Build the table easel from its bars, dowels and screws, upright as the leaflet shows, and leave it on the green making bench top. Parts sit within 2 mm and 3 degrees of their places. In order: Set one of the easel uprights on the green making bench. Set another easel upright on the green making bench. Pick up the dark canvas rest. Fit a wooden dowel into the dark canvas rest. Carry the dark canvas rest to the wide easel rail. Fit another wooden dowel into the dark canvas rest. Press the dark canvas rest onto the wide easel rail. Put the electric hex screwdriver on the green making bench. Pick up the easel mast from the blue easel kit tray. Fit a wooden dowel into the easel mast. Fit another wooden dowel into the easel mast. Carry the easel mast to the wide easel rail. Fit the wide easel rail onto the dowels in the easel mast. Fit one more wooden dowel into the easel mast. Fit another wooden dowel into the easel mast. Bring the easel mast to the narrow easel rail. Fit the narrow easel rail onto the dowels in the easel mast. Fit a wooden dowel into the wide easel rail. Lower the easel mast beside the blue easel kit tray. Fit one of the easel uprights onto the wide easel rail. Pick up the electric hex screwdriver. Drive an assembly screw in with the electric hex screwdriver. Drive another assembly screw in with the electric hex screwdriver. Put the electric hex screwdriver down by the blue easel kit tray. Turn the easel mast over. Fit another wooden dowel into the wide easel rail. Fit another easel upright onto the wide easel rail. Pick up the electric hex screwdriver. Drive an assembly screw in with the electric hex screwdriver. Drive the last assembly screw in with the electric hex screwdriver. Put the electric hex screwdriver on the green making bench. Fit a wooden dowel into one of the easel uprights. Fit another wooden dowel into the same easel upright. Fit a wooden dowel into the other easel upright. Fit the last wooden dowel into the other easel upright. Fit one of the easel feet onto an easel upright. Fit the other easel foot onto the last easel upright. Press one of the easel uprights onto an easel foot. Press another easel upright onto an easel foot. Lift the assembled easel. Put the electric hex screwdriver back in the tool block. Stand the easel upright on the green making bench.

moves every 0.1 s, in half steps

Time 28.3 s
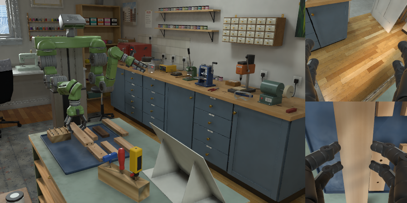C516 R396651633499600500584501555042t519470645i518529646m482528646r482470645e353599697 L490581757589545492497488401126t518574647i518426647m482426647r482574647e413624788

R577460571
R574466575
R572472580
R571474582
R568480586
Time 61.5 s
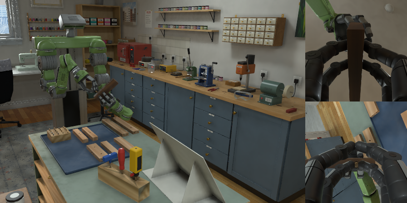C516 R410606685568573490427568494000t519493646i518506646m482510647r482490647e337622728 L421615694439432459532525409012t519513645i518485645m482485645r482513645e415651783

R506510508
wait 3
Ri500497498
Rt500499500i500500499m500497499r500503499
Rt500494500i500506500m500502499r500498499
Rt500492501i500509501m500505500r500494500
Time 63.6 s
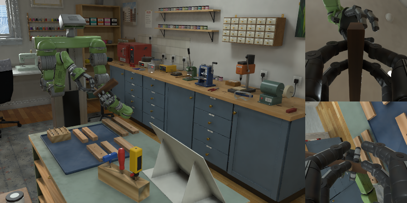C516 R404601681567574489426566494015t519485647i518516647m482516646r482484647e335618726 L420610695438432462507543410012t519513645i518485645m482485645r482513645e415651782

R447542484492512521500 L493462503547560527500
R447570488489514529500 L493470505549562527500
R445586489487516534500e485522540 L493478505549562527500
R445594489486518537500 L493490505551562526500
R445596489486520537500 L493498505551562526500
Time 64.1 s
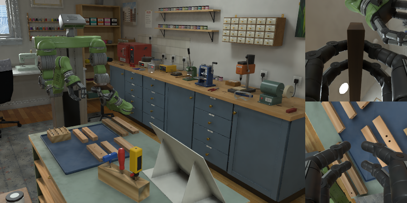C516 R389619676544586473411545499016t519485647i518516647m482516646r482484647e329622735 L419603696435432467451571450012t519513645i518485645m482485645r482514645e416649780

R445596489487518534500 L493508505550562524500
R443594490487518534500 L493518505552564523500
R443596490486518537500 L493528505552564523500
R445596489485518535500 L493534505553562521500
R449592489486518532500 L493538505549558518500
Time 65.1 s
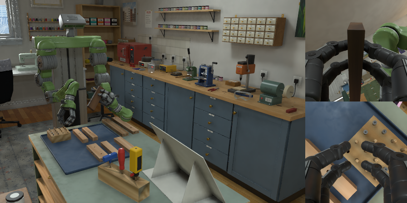C516 R365658670490587451402500520016t519485647i518516647m482516646r482484647e320637749 L416615697431432476434546560012t519513645i518485645m482485645r482514645e418647776

hold
hold
R498506501
R497514499
R496522495
R498528495
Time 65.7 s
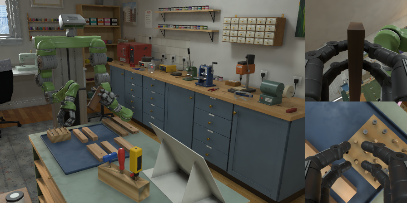C516 R365660669490587451402500520016t519485647i518516647m482516646r482484647e320638749 L416615697430432476434546560012t519513645i518485645m482485645r482514645e418647776

R498530496
R499526498500500500500
R498520501
R497514503
R499508503
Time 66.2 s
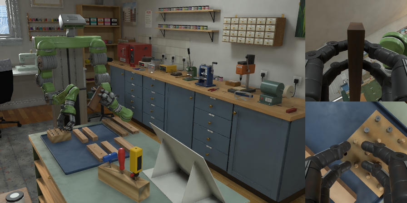C516 R364666669490587451402500520016t519485647i518516647m482516646r482484646e319640750 L416615697430432476434546560012t519513645i518485645m482485645r482514645e418647776

hold
hold
Rt500504500i500497500m500498500r500502500
Rt500506500i500495500m500496500r500504500
Rt500506499i500495500
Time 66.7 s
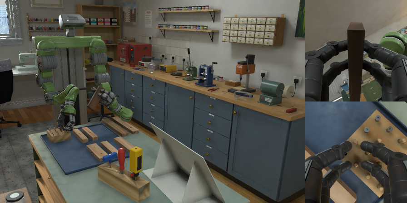C516 R365666669490587451402500520010t519488647i518514647m482515646r482485646e319640750 L416615697430432476434546560012t519513645i518485645m482485645r482514645e418647776

Rt500506500i500495500m500495500r500505500
Rt500505500i500495500m500495500r500505500
Rt500505500i500495500m500495500
Ri500495500m500495500r500505500
Rt500503498i500496498m500496498r500504498 L498502501
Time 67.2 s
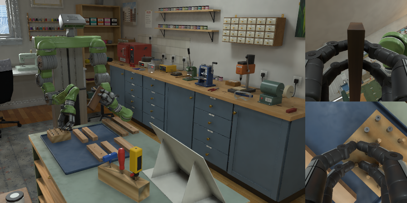C516 R365666669490587451402500520000t519495647i518508647m482511647r482489647e319640750 L416615698430432476434546560012t519513645i518485645m482485645r482514645e418647776

Rt500503498i500495497m500495498r500505498
hold
hold
hold
hold
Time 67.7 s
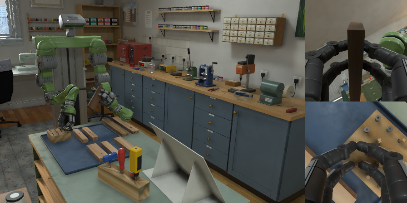C516 R365666669490587451402500520000t519495646i518507646m482510647r482490646e319640750 L416615697430432476434546560012t519513645i518485645m482485645r482514645e418647776

R499498503
R498492501
R498478501
R499464503
R503448503501500497500
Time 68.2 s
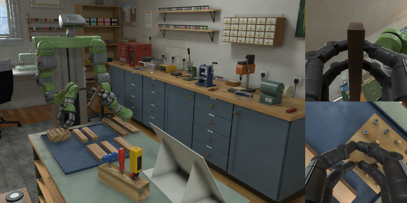C516 R364661669490587451402500520000t519495646i518507646m482510647r482490647e320638749 L416615697430432476434546560012t519513645i518485645m482485645r482514645e418647776

R510438502502498490500
R524428505504496479500
R541422508505494467500
R554416509507492456500i500496498
R561416510511490449500
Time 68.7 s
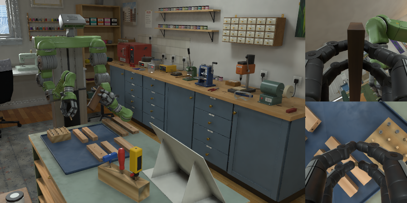C516 R374642670513588455404522517000t519495646i518508646m482510647r482490647e323633745 L416615697430432476434546560012t519513645i518485645m482485645r482514645e418647776

R564416511513490446500i500497498
R564416511513490446500
R563420509514490448500m500496498
R557428510514490452500t500502499
R543448508511492465500
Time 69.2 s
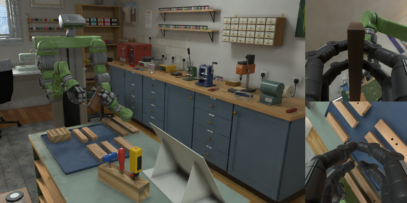C516 R392620673555577468422561514000t519495646i518508646m482510646r482490647e328631734 L416615697430432476434546560012t519513645i518485645m482485645r482514645e418647776

R527468506507494477500i500496499
R512484503503498488500
hold
hold
hold
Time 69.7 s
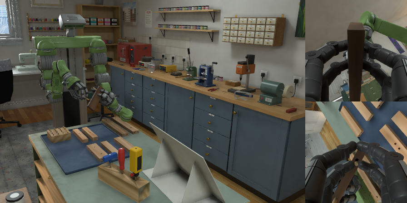C516 R396615674564572472429569515000t519495646i518508646m482510646r482490647e329631731 L416615697430432476434546560012t519513645i518485645m482485645r482514645e418647776

R503510503
R507514501499500503500 Li501555443m501556442r501445449
R507510501
hold
R499502503
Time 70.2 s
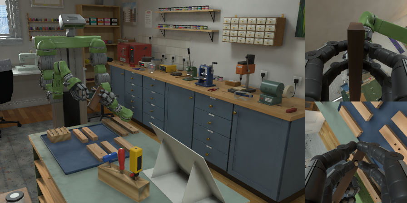C516 R397617674563572471428568514000t519495646i518508646m482510646r482490647e330632731 L416615697430432476434546560012t519513645i518485645m482485645r482514645e418647776

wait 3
R500502500
R499502498
R501504497
R502504499500498500500
R505506502
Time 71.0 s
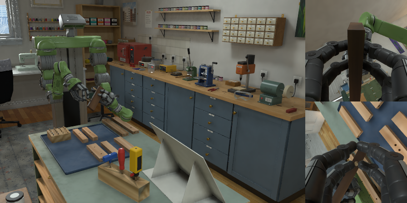C516 R398617673563573472428568514000t519495646i518508646m482510646r482490647e330632731 L416615697430432476434546560012t519513645i518485645m482485645r482514645e418647776

R506508504
R504508505
R504504505500500500500
hold
hold
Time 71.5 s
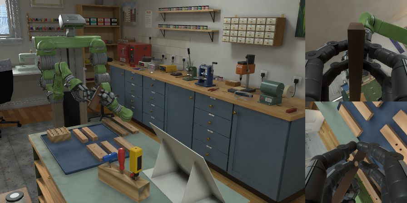C516 R399618673563573472428568514000t519495646i518508646m482510646r482490646e331632731 L416615697430432476434546560012t519513645i518485645m482485645r482514645e418647777

Rr500504498
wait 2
Rt500499499i500499499m500498499r500501499
Rt500493500i500505500m500502500r500497500
Rt500490500i500508500m500505500r500494500
Rm500505501r500494501
hold
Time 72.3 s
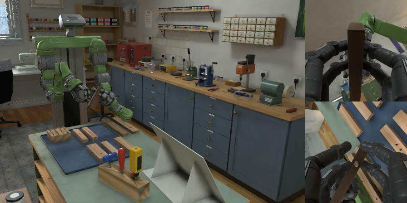C516 R399618673563573472428568514015t519485646i518515646m482515647r482484647e331632731 L416615697430432476434546560012t519513645i518485645m482485645r482514645e418647776

Rm500502500r500498500
hold
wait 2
R488494499
R481484495
R473478494
